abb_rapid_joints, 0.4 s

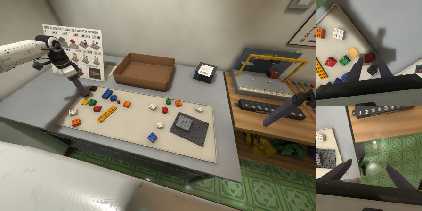R joints 77 71 -62 112 -88 106 -123, 400 -359 167, 0 0 -100, -30 -96 0, 128. L joints 87 64 -98 58 -85 80 -35, 493 566 41, 0 0 -100, 48 88 0, 48. Torso joints 317. Base. Head 14 52. Camera 143 19 500, 60 15 -78, 25 -97 0
T_ROB_R: MoveAbsJ [76.8,71.1,-62.2,111.9,-88.4,105.9,-122.9], vmax, fine, tool0;
T_ROB_R: g_MoveTo 128.0;
T_ROB_L: MoveAbsJ [86.8,64.2,-98.2,57.9,-85.4,80.1,-35.2], vmax, fine, tool0;
T_ROB_L: g_MoveTo 48.5;
Set_torso [317.2];
Set_base [0.0,0.0,0.0];
Set_head [14.3,51.6];

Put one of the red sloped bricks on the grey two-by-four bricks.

T_ROB_L: MoveAbsJ [85.2,64.1,-98.3,57.9,-85.1,78.4,-34.9], vmax, fine, tool0;
